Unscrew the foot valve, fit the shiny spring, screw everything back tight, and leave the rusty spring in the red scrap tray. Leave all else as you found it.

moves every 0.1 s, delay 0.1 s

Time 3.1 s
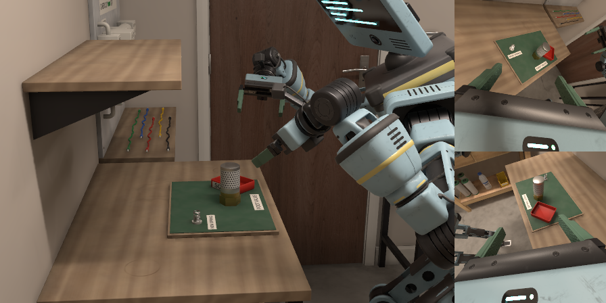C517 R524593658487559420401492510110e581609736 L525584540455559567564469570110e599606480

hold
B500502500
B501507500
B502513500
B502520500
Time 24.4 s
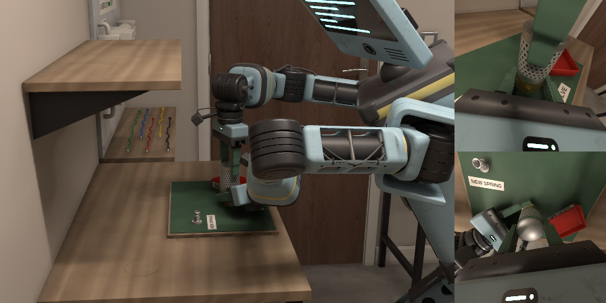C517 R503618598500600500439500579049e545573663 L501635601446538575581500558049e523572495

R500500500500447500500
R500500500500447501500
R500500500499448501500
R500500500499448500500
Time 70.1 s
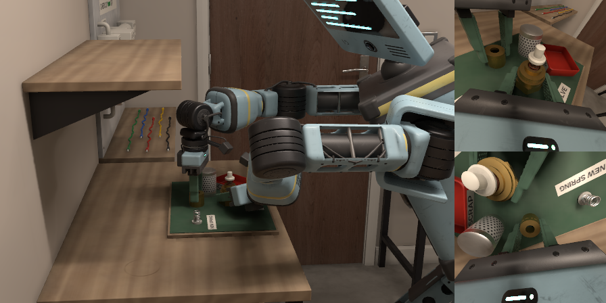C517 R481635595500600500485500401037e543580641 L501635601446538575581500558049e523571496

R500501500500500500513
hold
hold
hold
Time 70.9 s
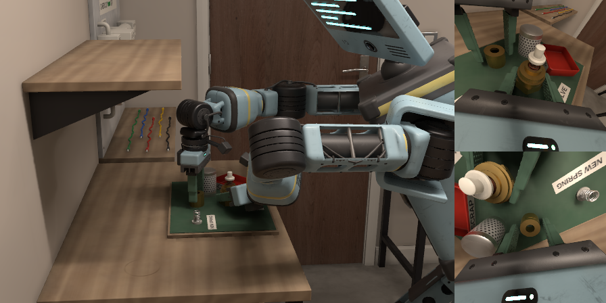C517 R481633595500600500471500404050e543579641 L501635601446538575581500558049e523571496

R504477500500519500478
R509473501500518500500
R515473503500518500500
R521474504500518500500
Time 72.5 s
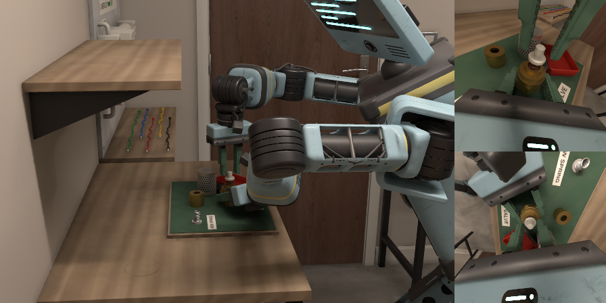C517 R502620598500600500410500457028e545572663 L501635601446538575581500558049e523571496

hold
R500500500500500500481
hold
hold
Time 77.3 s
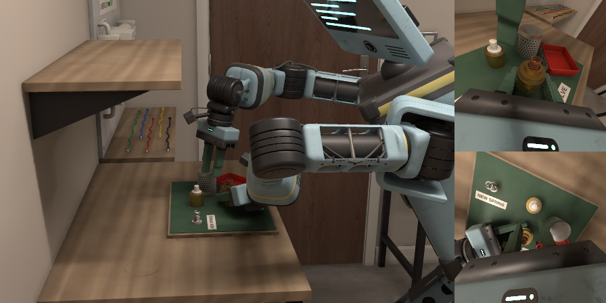C517 R492619597478597492440493580032e547569668 L501635601446538575581500558049e523571495

R521501503492512509500
R518503502492512507500
R512506501494512503500
R506508500495512501500
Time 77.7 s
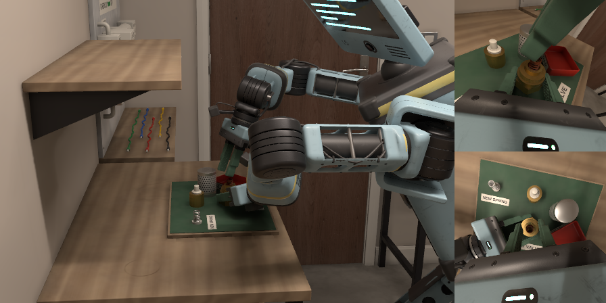C517 R501620598465593486456497590032e550571678 L501635601446538575581500558049e523571495

R502509500497508500500
R500508500
R500507500
R500506500
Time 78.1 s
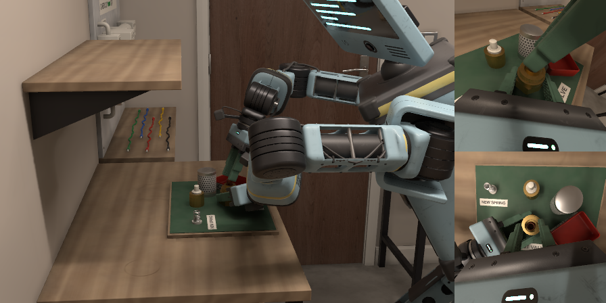C517 R502623598463592486465500594032e550573678 L501635601446538575581500558049e523571496

R500504500
hold
hold
R500500500500500500481
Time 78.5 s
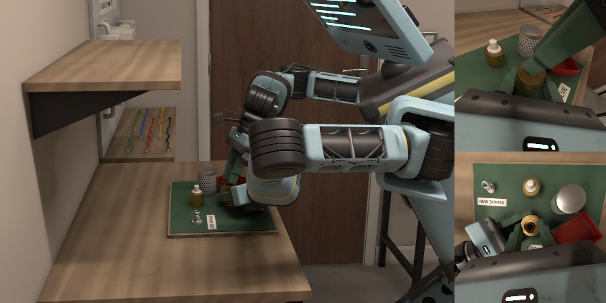C517 R502625598463592486465500593032e550573678 L501635601446538575581500558049e523571496

hold
hold
hold
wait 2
R500493500
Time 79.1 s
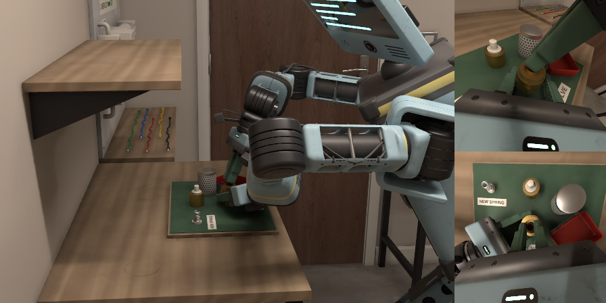C517 R502625598463592486465500594016e550573678 L501635601446538575581500558049e523571496

R500486502
R501479511
R502478523
R503486537500501500500e517493531
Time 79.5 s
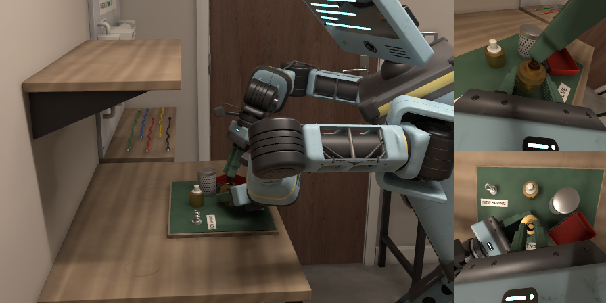C517 R502618601463592486465500594016e552570682 L501635601446538575581500558049e523571496

R503500546e521499536
R503515547
R503524540
R502524525500501500500
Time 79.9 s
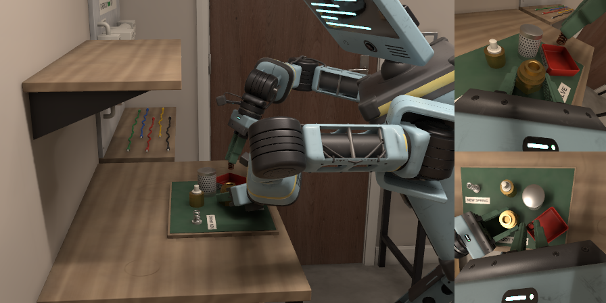C517 R503620620463592487465500594016e561573697 L501635601446538575581500558049e523571495

R501518512
R500510503
hold
hold
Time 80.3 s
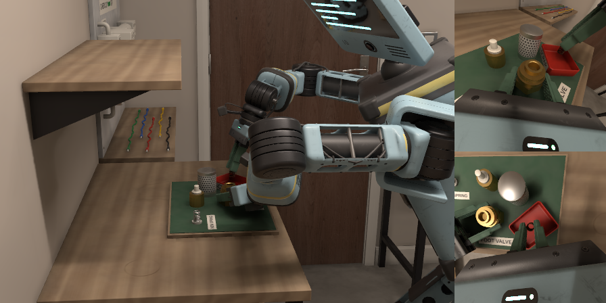C517 R503626624463592487466500594016e562576699 L501635601446538575581500558049e523571496

hold
R500503500
R500507500
R500513500
R500516500
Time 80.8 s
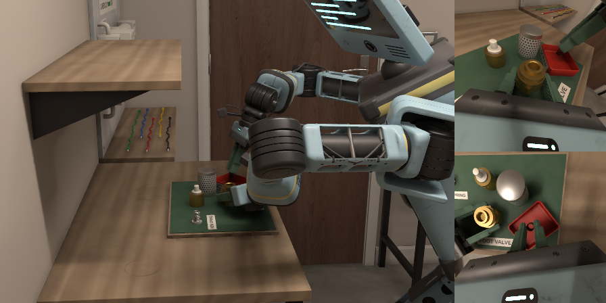C517 R503628624463592487466500594016e562577699 L501635601446538575581500558049e523571496

R500514500
R500509500
R500505500
hold
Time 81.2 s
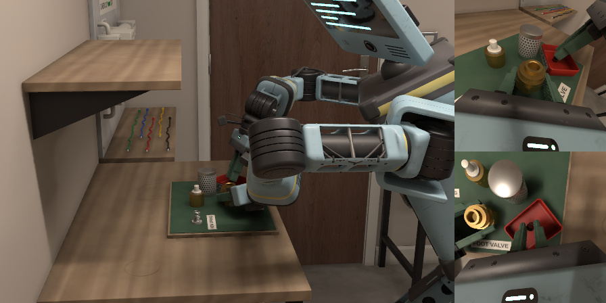C517 R503633624463592487466500594016e562580699 L501635601446538575581500558049e523571496

hold
R500500500500500500516
hold
hold
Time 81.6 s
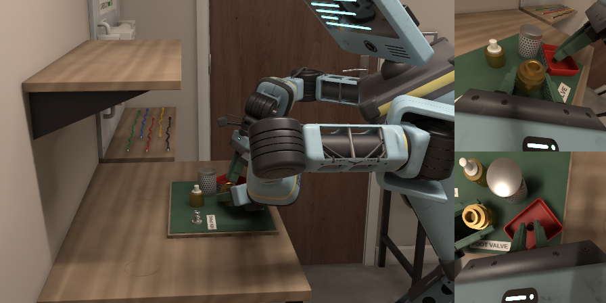C517 R503634624463592487466500594031e562580699 L501635601446538575581500558049e523571496

hold
R500499500
R500493500500499500500
R499484498501498500500
R496474490501498500500e494484492
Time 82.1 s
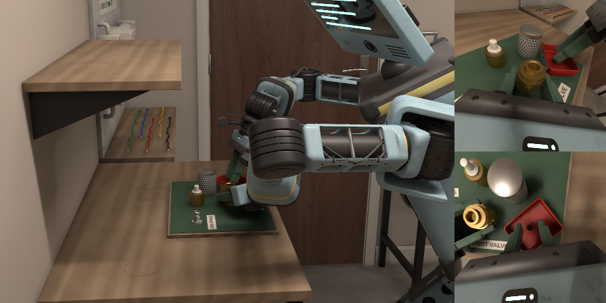C517 R503632624463592487465500594032e562578699 L501635601446538575581500558049e523571495

R492467478500497500500e487479481
R488470466500497500500
R485477458500497500500
R483486454500498499500
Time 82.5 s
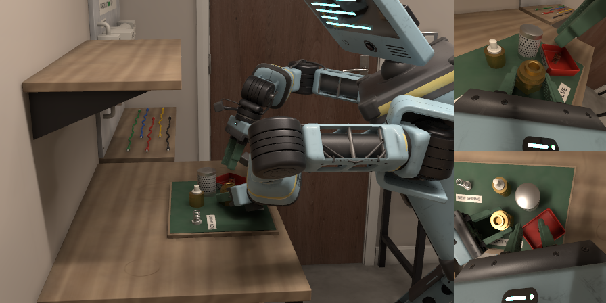C517 R499619614463592486461499592032e555571688 L501635601446538575581500558049e523571496

R481490452499498500500
R481495451499497500500
R482499452499497500500
R482503452500497500500
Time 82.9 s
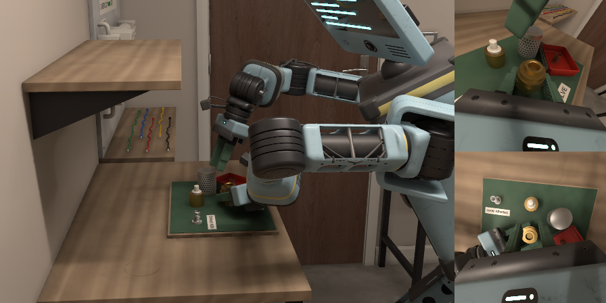C517 R492616593465592484458500591032e547570668 L501635601446538575581500558049e523571496

R482507452500497501500
R482515454499497501500
R484521459499498500500
R489524472500498500500
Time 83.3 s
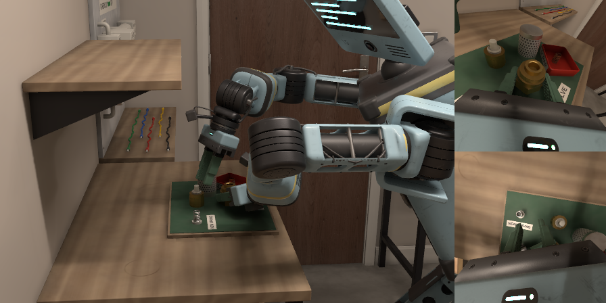C517 R484620573466592482454500589032e543574647 L501635601446538575581500558049e523571496

R494523485500498501500
R497517495
R499509498500499501500
R499503500
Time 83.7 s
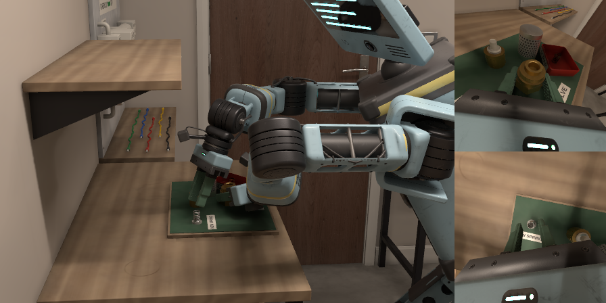C517 R482628567466592481452500588032e543578642 L501635601446538575581500558049e523571496

hold
hold
hold
R500505500
R500510500
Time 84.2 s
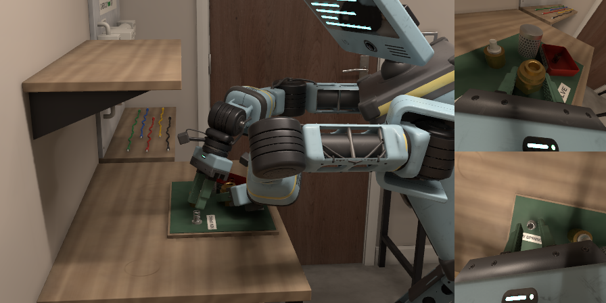C517 R482629567466592481452500588032e543578642 L501635601446538575581500558049e523571496

R500512500
R500511500
R501507500
hold
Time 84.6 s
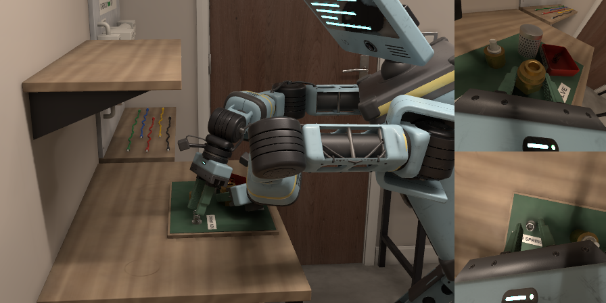C517 R482634567466592481452500588032e543581642 L501635601446538575581500558049e523571496

hold
R500500500500500500481
hold
hold
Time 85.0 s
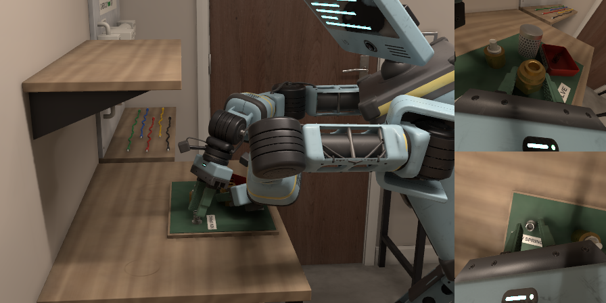C517 R482634567466592481452500588020e543581642 L501635601446538575581500558049e523571496

hold
hold
hold
R500493499499501500500
R500484500499502499500
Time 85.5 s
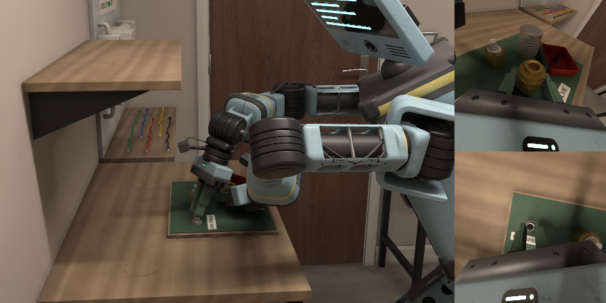C517 R482633567465592481452500588016e543580642 L501635601446538575581500558049e523571496

R503473505499503499500
R507465511500503500500e501478514
R514463522500503500500e502475527
R521466532500503500500e504476538
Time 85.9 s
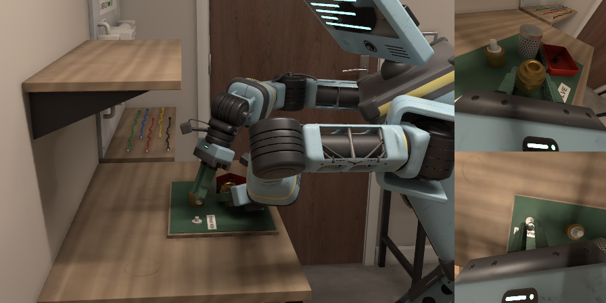C517 R485619571465592482456501590016e543572648 L501635601446538575581500558049e523572496

R525474540501503500500
R528484544501503500500
R529498545501504499500
R527508542501504499500
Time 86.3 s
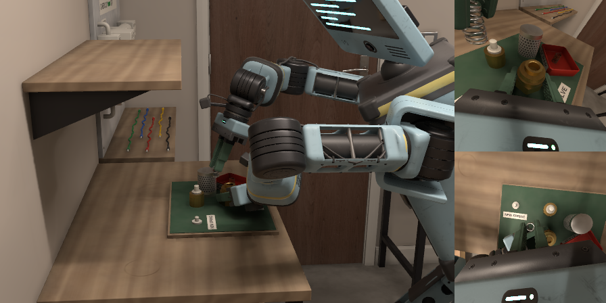C517 R496612589463592484461500592016e547567669 L501635601446538575581500558049e523572495

R519517530501503499500
R510521516500502499500
R504517506500502500500
R501510501500501500500
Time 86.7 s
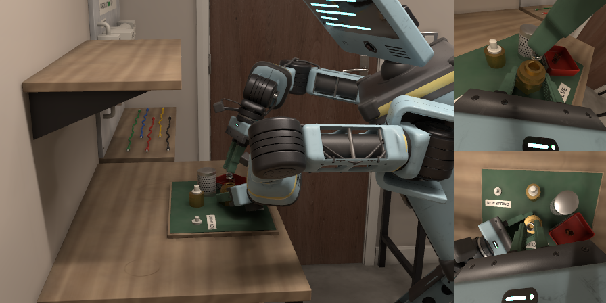C517 R502619598463592486464500593016e550570678 L501635601446538575581500558049e523571495

R500504500
hold
hold
hold
R500502500
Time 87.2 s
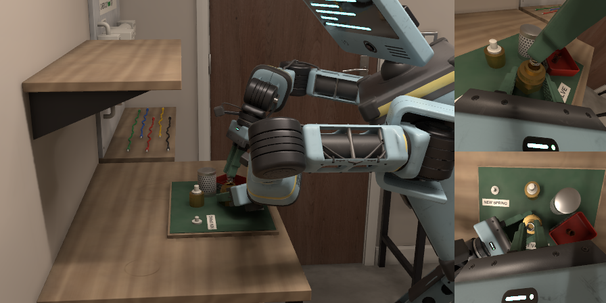C517 R502620598464592486464500593016e550571678 L501635601446538575581500558049e523572495

R500505500
R500508500
R500509500
R501508500
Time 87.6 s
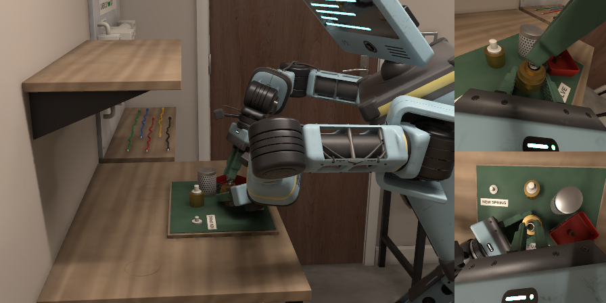C517 R502623598463592486464500593016e550572678 L501635601446538575581500558049e523571496

R500506500
R500503500
hold
R500500500
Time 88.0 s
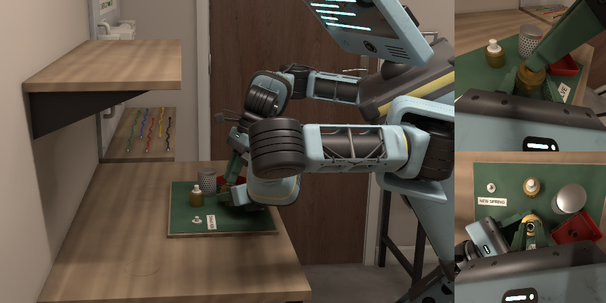C517 R502625598464592486464500593016e550573678 L501635601446538575581500558049e523571495

hold
R500500500500500500516
hold
hold
hold
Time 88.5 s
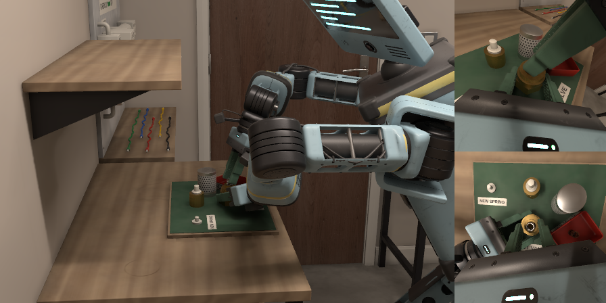C517 R502625598464592486464500593032e550573678 L501635601446538575581500558049e523571495

R500499500500499500500
R500496500502495501500
R499492500504491501500
R497488499505488500500
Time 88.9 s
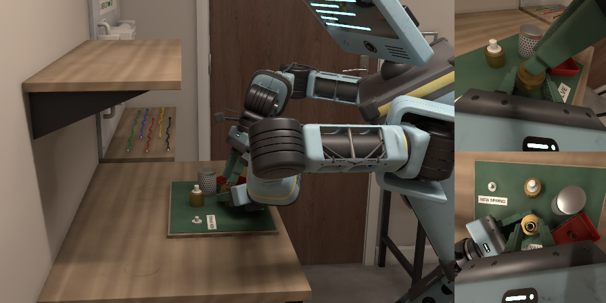C517 R502623598464592486458497591032e550572678 L501635601446538575581500558049e523571495

R493486499506488498496
R486488498507488495500
R480492498508488492500
R477498497508487490500
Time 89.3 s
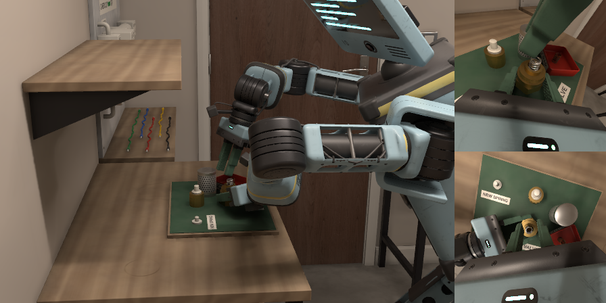C517 R497618597470595489444492582028e549569674 L501635601446538575581500558049e523572496

R477501496507487489500
R477504496506487489500
R477505497506487489500
R479507498505487490500
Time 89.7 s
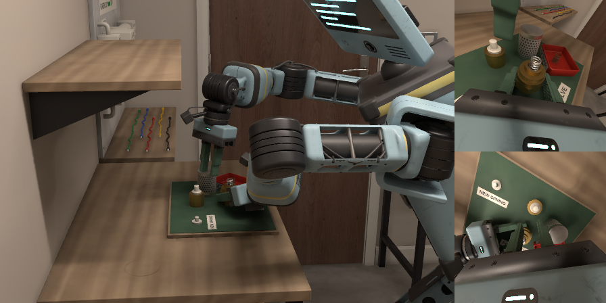C517 R488619596488599495428495569028e545569660 L501635601446538575581500558049e523572496

R483509498504487492500
R489509499503487495500
R494507500502488497500
R497504501501493499500
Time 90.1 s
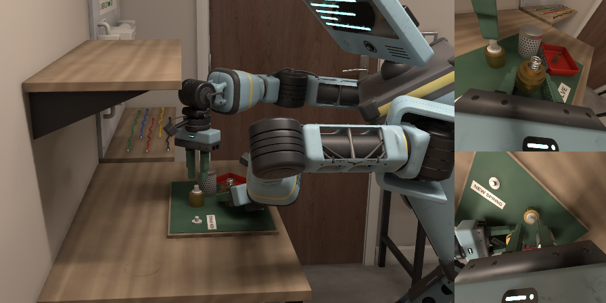C517 R481622595500600500415500552028e544572641 L501635601446538575581500558049e523572496

hold
hold
R499500500
hold
hold
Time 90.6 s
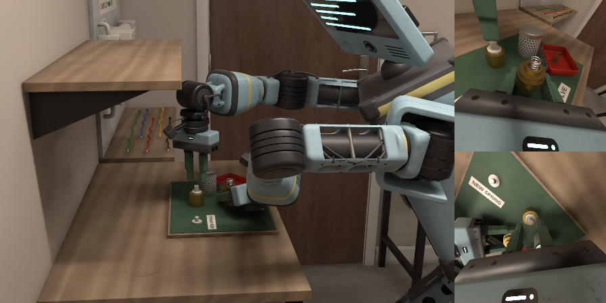C517 R481623595500600500414500551028e544573640 L501635601446538575581500558049e523572496

R500506500
R500511500
R500513501
R500511501
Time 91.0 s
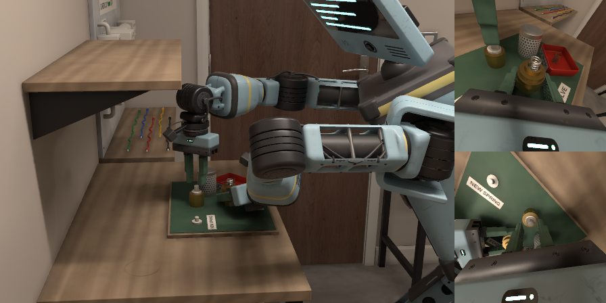C517 R481626595500600500414500550028e543574640 L501635601446538575581500558049e523572496

R500508500
R500503500500499500500
hold
R500499500500500500481
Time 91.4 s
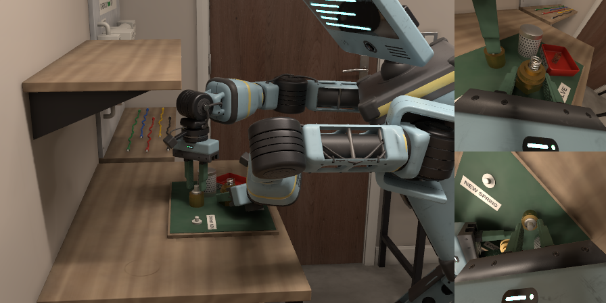C517 R481629595500600500413500550028e543576641 L501635601446538575581500558049e523572496

hold
hold
hold
hold
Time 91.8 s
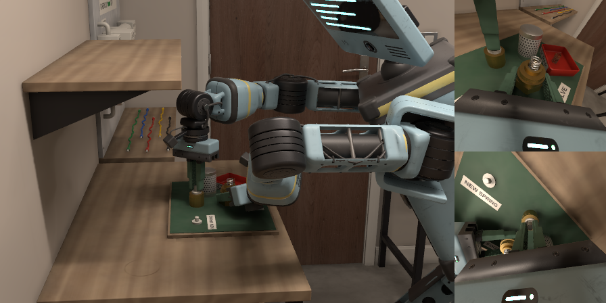C517 R481628595500600500413500550011e543575641 L501635601446538575581500558049e523572496

hold
R500497500500492500500
R500494500500485500500
R500489500500482500500
R501486500500481500500
